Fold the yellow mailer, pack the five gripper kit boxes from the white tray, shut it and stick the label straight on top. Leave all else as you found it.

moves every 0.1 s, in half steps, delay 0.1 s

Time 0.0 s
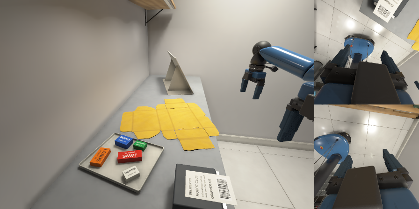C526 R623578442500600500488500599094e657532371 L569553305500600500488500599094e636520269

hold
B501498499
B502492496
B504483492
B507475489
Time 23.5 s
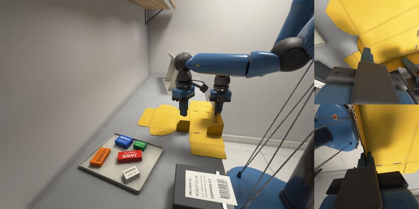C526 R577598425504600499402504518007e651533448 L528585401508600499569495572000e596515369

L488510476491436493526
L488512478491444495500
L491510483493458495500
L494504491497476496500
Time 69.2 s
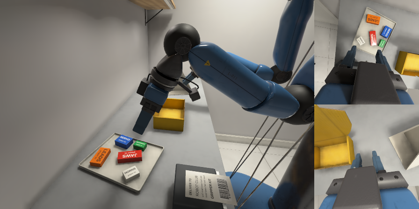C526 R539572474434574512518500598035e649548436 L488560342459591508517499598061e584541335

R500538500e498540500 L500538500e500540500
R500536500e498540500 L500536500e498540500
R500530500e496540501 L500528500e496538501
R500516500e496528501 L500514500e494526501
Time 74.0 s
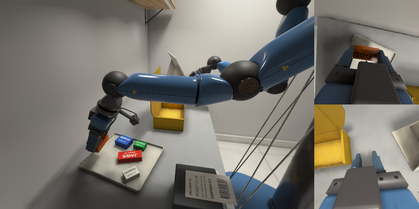C526 R539583474434574512518500598035e649561436 L447586356458591508518500598072e550527342

L519496505
L541494513
L568492521
L588486528
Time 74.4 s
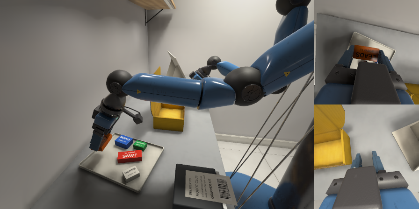C526 R539583474434574512518500598035e649561436 L451585358458591508518500598072e555532343

L598486530
L601488531
L601488533
L599488534
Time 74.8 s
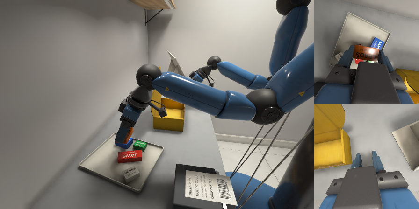C526 R539583474434574512518500598035e649561436 L471582364458590508518500598072e572547344

L596490538
L592490549
L582492563
L572494575
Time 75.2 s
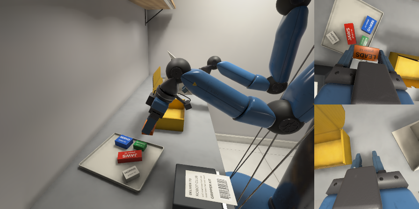C526 R539583474434574512518500598035e649561436 L493579372458590508518500598072e588555345

L557498586
L547500595
L539500599
L537500599
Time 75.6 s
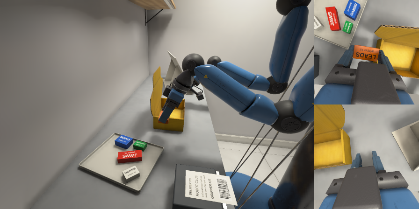C526 R539583474434574512518500598035e649561436 L506579391458591507517500598072e595556349

L537500597
L537502597
L537500597
L537500597
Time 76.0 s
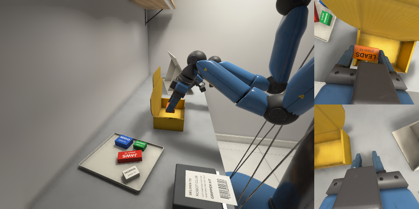C526 R539583474434574512518500598035e649561436 L515579412458591507517500598072e594554358

L537506597
L532516590
L520546559
L509576527
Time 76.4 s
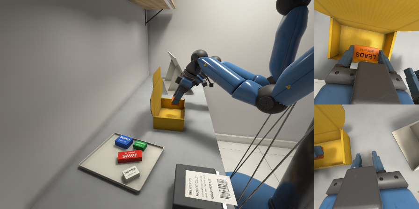C526 R539583474434574512518500598035e649561436 L522581434458591507517500598072e594550369

L501578506
L500562498
L499548496
L500536498500500500510
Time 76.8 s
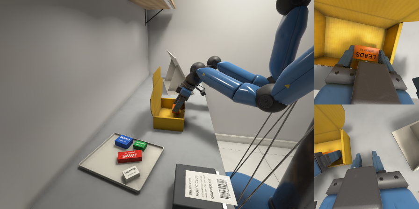C526 R539583474434574512518500598035e649561436 L524596437458591508518500598072e595551369

L500520500
L500506500
hold
hold
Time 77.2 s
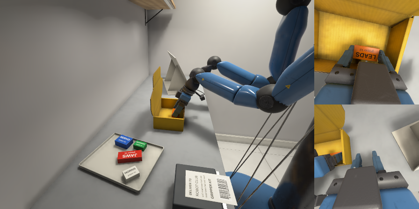C526 R539583474434574512518500598035e649561436 L523601437458591508518500598081e595551368

hold
L500496500
L500478500
L500456500
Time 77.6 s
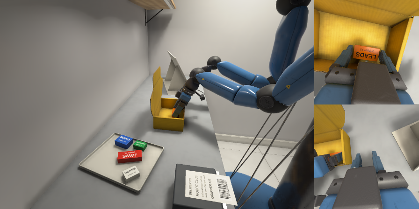C526 R539583474434574512518500598035e649561436 L523601437459591507518500598082e595551368

L502428498
L500412490500500500496
L489428461500498498500
L475456427499494496493
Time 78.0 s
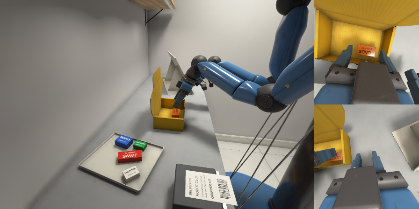C526 R539583474434574512518500598035e649561436 L523585435458591508518499598082e595550369

L466480406499494494500
L463492401499494494496
L463496401499492494500
L463496401499492494496
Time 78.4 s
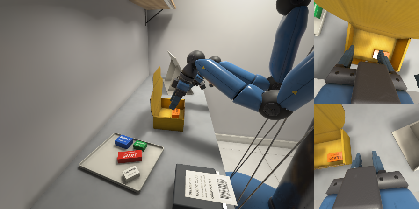C526 R539583474434574512518500598035e649561436 L516580415462592506513499599071e593553361

L463494401499492494500
L463496401499492494497
L461496401499492494500
L459496402499492494497
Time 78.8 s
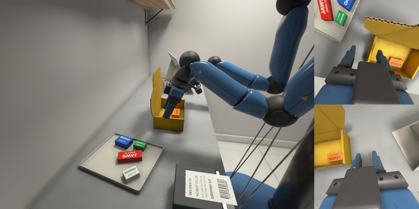C526 R539583474434574512518500598035e649561436 L507580393466594504507499600064e591554353

L453500407499492494500
L446508412499490492500
L439514417498488490500
L432520424500486488500
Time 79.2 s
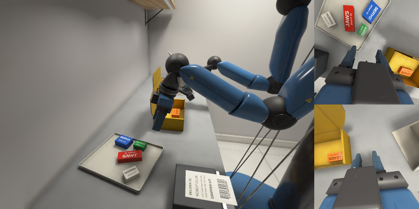C526 R539583474434574512518500598035e649561436 L496581372472596501500499600061e585553347

L426524434500484488500
L425526442498486490500
L440522456499488492500
L458514471499492494500
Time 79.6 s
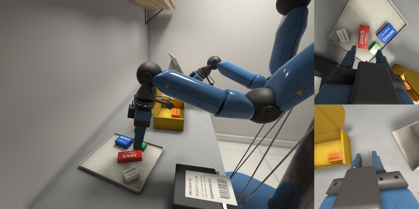C526 R539583474434574512518500598035e649561436 L480586358481598498489500599061e570545344

L479506485500496498500
L495500497500498500500
hold
hold
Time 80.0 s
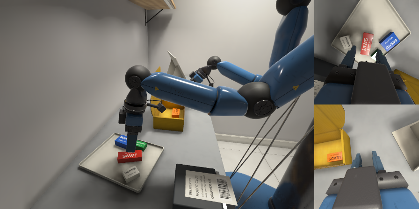C526 R539583474434574512518500598035e649561436 L476587356483598498486500599061e564541343

hold
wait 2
L498500502
hold
hold
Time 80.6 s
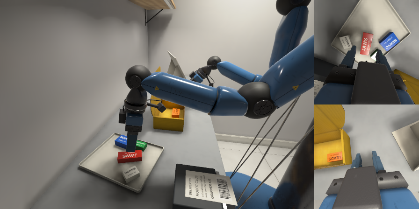C526 R539583474434574512518500598035e649561436 L476588356483598498486500599061e564541344

hold
L496516499
L491534497
L491546497
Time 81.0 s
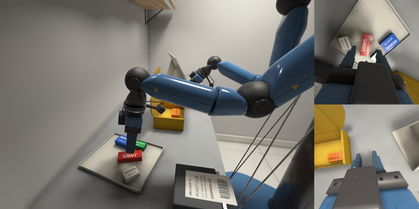C526 R539583474434574512518500598035e649561436 L475590356483598498486500599061e564541344

L492552499
L496546501
L500534500
L502518500
